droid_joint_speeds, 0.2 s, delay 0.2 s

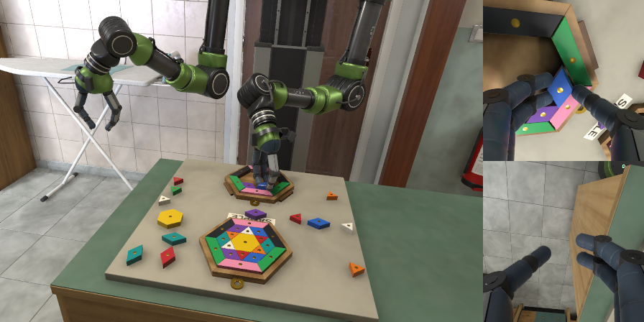R joints 32 1 122 -27 -91 -144, 395 -478 979, 0 0 -100, -23 97 0, 28, tips 0 -23 145, 12 22 147, -12 22 147. L joints -49 1 101 -50 -89 -107, 432 -17 881, 17 9 -98, 86 48 19, 20, tips 0 18 145, 12 -20 147, -12 -19 146. Torso joints 684. Base. Camera 1164 6 1307, -89 -11 -45, -15 99 5

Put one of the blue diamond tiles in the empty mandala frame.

[0.00, 0.00, 0.00, 0.00, 0.00, 0.00, 0.74, 0.000, 0.000, 0.000, 0.000, 0.000, 0.000, 0.000, 0.000, 0.000, 0.00, -0.01, -0.01, 0.00, 0.01, 0.01, 0.78, 0.000, 0.013, 0.002, 0.000, -0.019, 0.001, 0.000, -0.017, 0.001, 0.000, 0.000, 0.000, 0.00]
